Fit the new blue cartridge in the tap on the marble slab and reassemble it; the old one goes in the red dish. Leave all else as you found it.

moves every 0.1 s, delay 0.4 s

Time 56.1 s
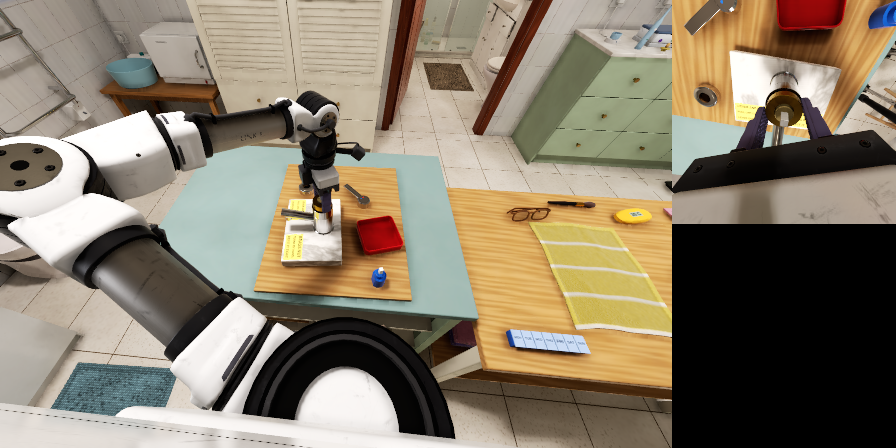C553 R491618357500600500543500410056e430545291

R500500500
hold
hold
hold
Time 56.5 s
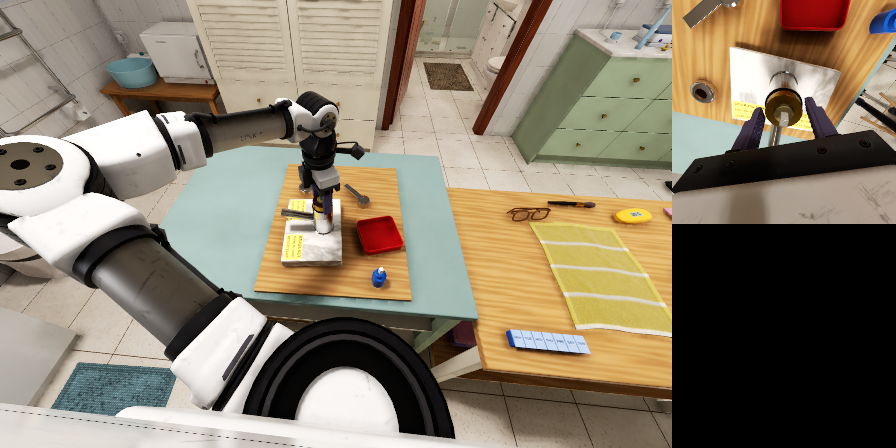C553 R491619356500600500544500410056e430545292

R500500500500523500500
R500500500500546500500e496512502
R500500500500558500500
R500500500500559500500e496514502
R501500500500559499500
R500500500500559499500e497512501
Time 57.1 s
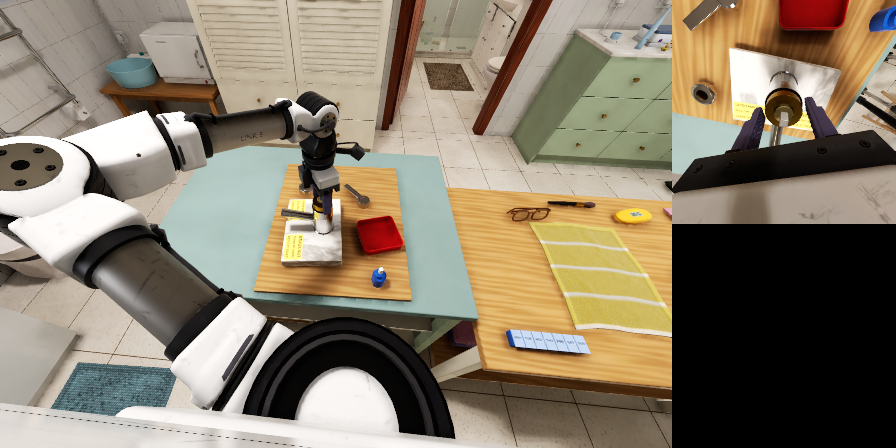C553 R491618357500600500525500403056e429548292

R500500500500559500500
R500500500500558500500
R500500500500558500500e498513502
R500500501500559500500
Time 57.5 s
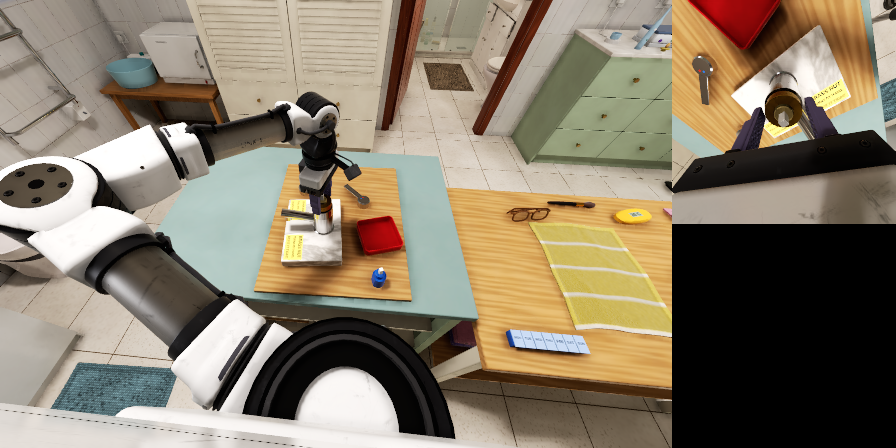C553 R491619356500600500446500416056e427554293

R500500500500559500500e499509502
R501500500500559500500
R500500500500559500500e499508501
R500501500500559500500
